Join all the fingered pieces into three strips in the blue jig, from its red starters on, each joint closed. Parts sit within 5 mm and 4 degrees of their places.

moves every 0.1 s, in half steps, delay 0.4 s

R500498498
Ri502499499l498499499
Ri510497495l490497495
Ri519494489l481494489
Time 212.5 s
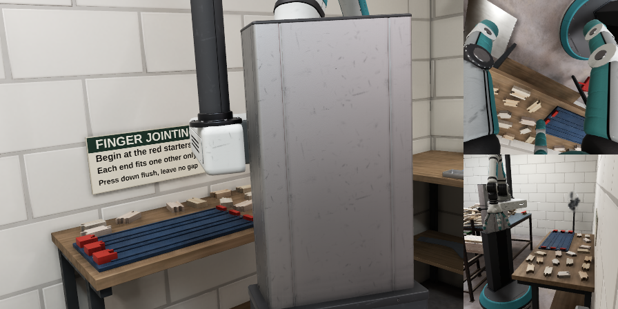C510 R594552569500600500402500482158t500410647i585472647m553573647r447573647l415472647e554416510

Ri518494489l482494489
Ri516495489l484495489
Ri512496491l488496491
Ri507498494l493498494
Ri504499496l496499496
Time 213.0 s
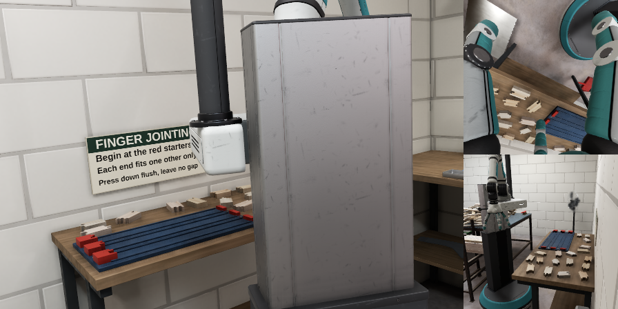C510 R594552569500600500402500482158t500410647i598468640m553573647r447573647l402468640e554416510

hold
B503498500
B510493500
B520486500
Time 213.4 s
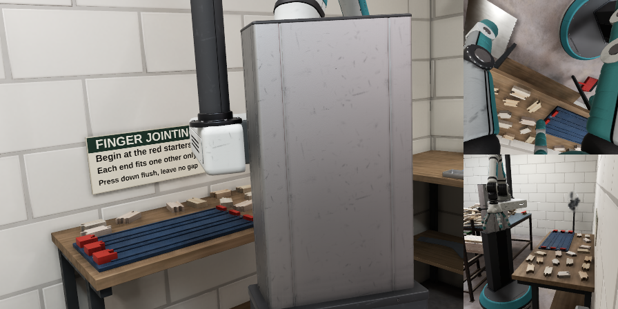C510 R594552569500600500402500482158t500410647i611464631m553573647r447573647l389464631e554416510

B530479500
B538474499
B543470499
B547467499
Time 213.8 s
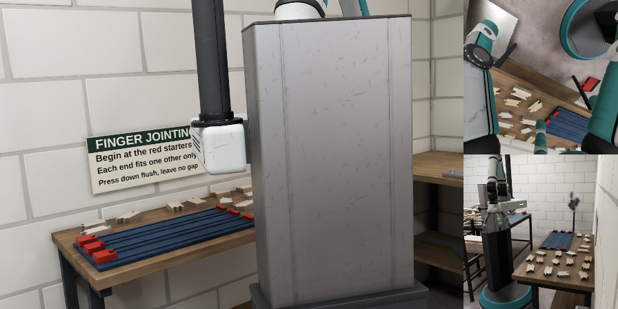C510 R595551571500600500402500482158t500410647i612464629m553573647r447573647l388464629e555416512

B548466500
B546468500
B543470500
B537474499
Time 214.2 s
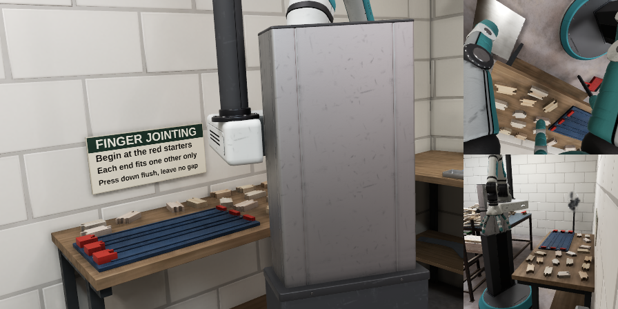C510 R604552590500600500402500482158t500410647i612464629m553573647r447573647l388464629e563416529

B530479499
B521486500
B511492500
hold
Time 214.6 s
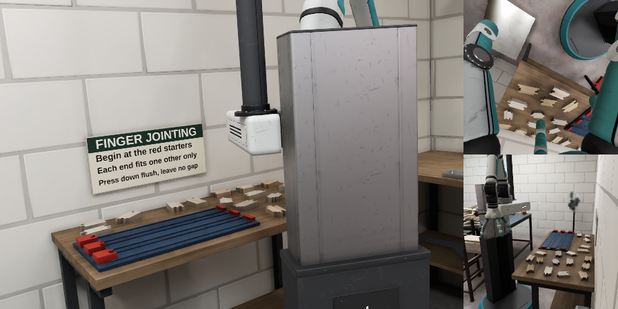C510 R615552613500600500402500482158t500410647i612464629m553573647r447573647l388464629e573416551

hold
hold
hold
hold
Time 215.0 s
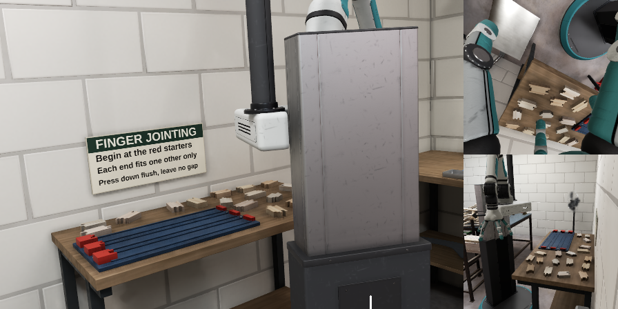C510 R619552621500600500402500482158t500410647i612464629m553573647r447573647l388464629e578416562

hold
hold
hold
R500500498
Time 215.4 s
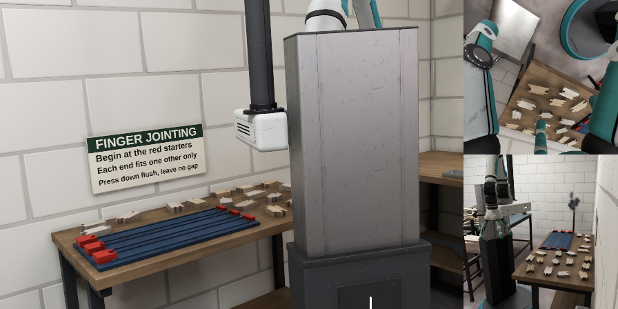C510 R619552621500600500402500482158t500410647i612464629m553573647r447573647l388464629e579416562

R500508498e500510500
R500522498e500524500
R500538498e500538502
R500548498e503544504
R500548498e503546504
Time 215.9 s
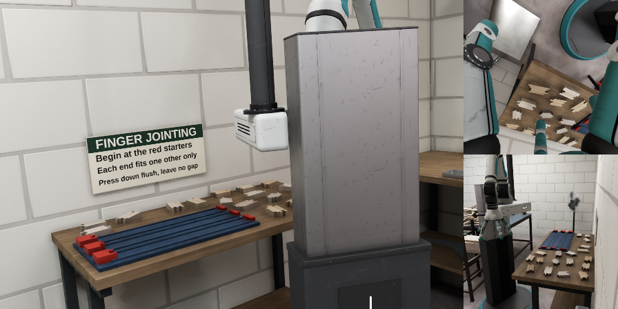C510 R619552621500600500402500482158t500410647i612464629m553573647r447573647l388464629e579416562

R500542498e500542502
R500540498e500540500
R500538498e500540500
R500532498e497538496
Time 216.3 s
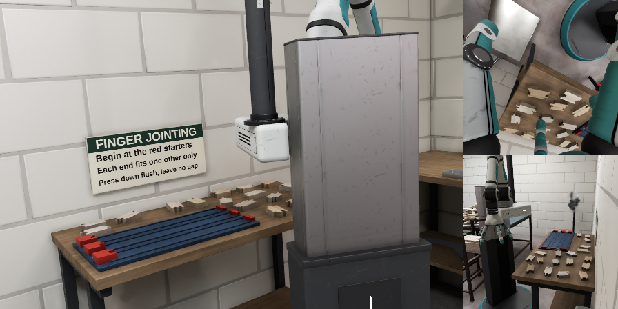C510 R619560621500600500402500482158t500410647i612464629m553573647r447573647l388464629e579424563

R500518498e495528493
R500504498
hold
hold
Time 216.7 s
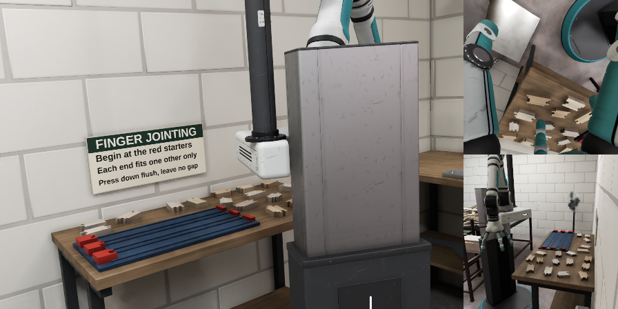C510 R619569621500600500402500482158t500410647i612464629m553573647r447573647l388464629e579433563

hold
hold
R496500501t500504500m498497500r502497500
R490500502500502500500t500507500m496494500r504494500
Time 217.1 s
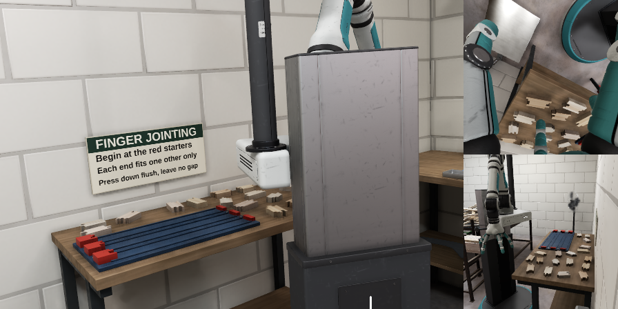C510 R619572621500600500402500482158t500410647i612464629m553573647r447573647l388464629e578436562

R475500509500506500500t500510500m494492500r506492500
R460500516500512500500t500511500m494492500r506492500
R445502523500516500500t500509500m494491500r506491500
R438504528500516500500t500507500m494491500r506491500
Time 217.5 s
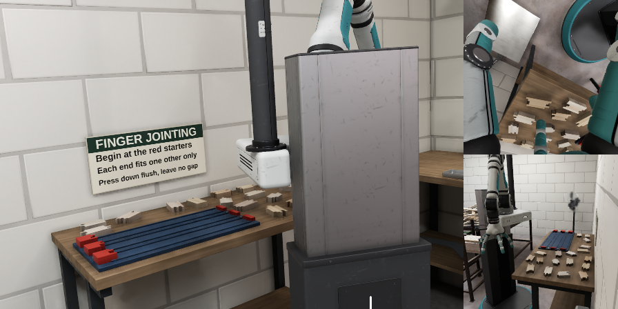C510 R618572621500600500402500482158t500411647i612464629m552572647r448572647l388464629e579436562

R432508529500518500500t500505500m494491500r506491500
R432512529500518500500t500505500m493491500r507491500
R432514529502518502500t500506500m493491500r507491500
R432514529502518502500t500507500m493491500r507491500
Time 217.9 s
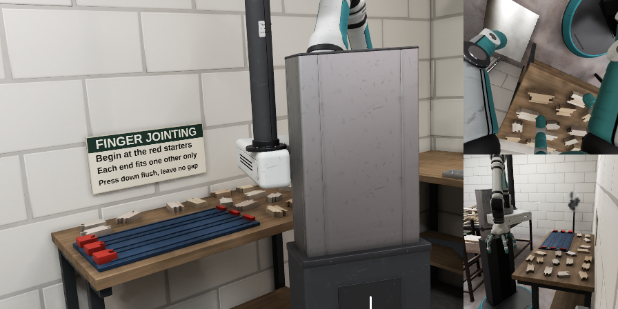C510 R610572624500600500400500491137t500424647i612464629m545562647r455562647l388464629e576436563

R432518528500518502500t500508500m493491500r507491500
R432522529500518500500t500508500m493491500r507491500
R432524529500518500500t500508500m493491500r507491500
R432526529500518502500t500508500m493490500r507490500
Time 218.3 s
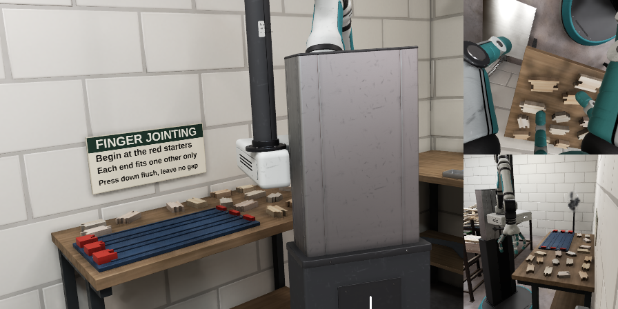C510 R596575632500600500400500504114t500431647i612464629m537551647r463551647l388464629e571437567

R434528529502518502500t500509500m493490500r507490500
R434528529502518502500t500510500m497495500r503495500
R432528528500520500500t500510500m497496500r503496500
R432530528500520500500t500511500
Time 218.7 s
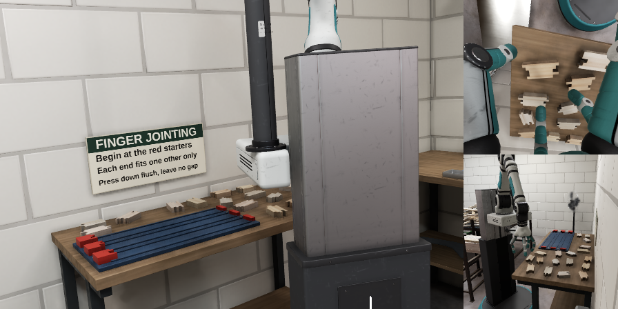C510 R581580638501600499402501518091t500440647i612464629m529541647r471541647l388464629e566440574

R432530529500518502500t500501499m499498499r501498499
R435530531502518502500t500504499i499500501m497496499r503496499l501500501
R434528529502518502500i501500500m500499500r500499500l499500500
R434526529500518500500t500505500
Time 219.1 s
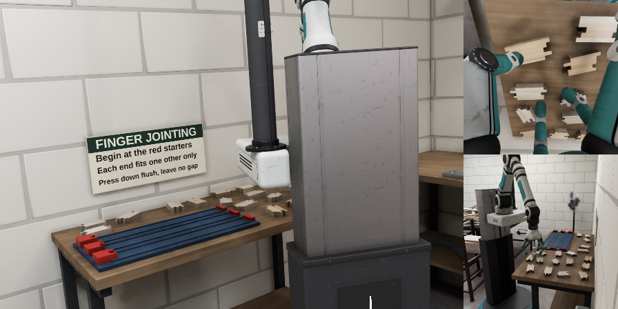C510 R566586645500600499405501532070t500452647i612464629m524533647r476533647l388464629e560444581

R434524529500518500500t500504500r499501500
R432522529502518502500t500501499i498500502m499499499r501499499l502500502
R432518529502518502500t500502500i499500501m500501500r500501500l501500501
R434516529500518502500
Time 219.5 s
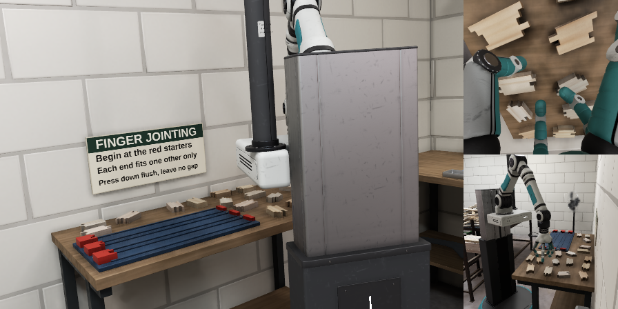C510 R551593652500600500411500545061t500458646i613463629m521529646r478529646l387463629e553450589

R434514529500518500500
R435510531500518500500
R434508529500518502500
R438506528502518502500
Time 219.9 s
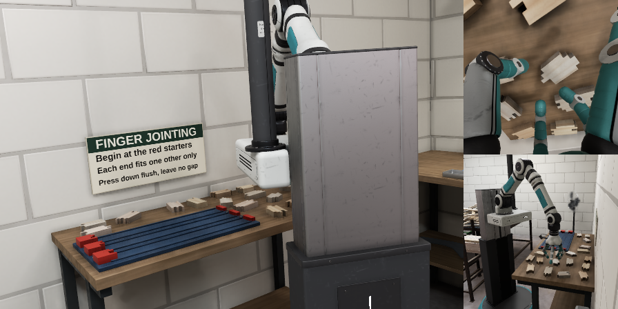C510 R536598659500600500418500557059t500461646i613463629m522529646r478530646l387463629e546457594

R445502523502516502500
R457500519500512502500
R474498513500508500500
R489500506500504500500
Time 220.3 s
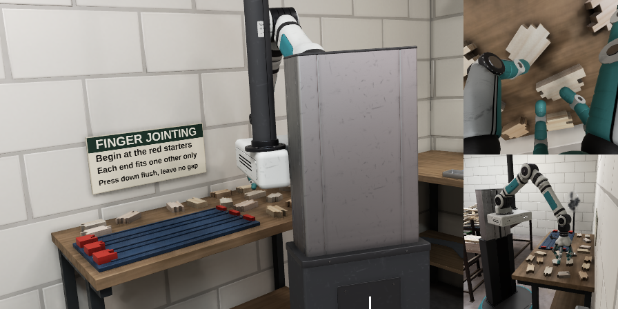C510 R521601666500600500427501568059t500462646i613463629m522531647r478531647l387463629e538464598

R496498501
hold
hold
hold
